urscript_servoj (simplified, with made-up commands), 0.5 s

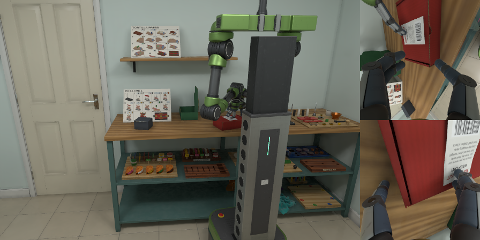R joints -13 10 90 -16 -101 -89, 509 -91 933, -7 40 -91, -14 90 41, 126, tips 0 -73 146, 12 73 146, -12 74 146. L joints -51 -19 133 -2 -111 46, 333 23 1029, 69 -6 -73, -72 5 -69, 60, tips 0 39 145, 12 -37 146, -12 -38 146. Torso joints 762. Base. Camera -1371 763 1542, 94 -19 -30, -20 -98 -1
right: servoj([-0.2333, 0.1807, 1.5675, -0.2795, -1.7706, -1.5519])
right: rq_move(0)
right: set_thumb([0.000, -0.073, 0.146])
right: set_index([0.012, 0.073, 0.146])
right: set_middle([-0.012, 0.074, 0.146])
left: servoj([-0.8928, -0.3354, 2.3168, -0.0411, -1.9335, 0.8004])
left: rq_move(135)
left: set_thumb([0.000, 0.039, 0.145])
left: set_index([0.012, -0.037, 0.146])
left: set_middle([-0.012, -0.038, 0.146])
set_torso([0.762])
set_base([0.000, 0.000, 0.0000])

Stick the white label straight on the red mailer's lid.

right: servoj([-0.2498, 0.1865, 1.5442, -0.3164, -1.7713, -1.5261])
right: rq_move(26)
right: set_index([0.012, 0.060, 0.150])
right: set_middle([-0.012, 0.054, 0.151])
left: servoj([-0.7664, -0.4384, 2.4321, -0.0376, -1.9322, 0.5526])
left: rq_move(133)
left: set_index([0.012, -0.038, 0.146])
set_base([0.000, 0.000, 0.0001])
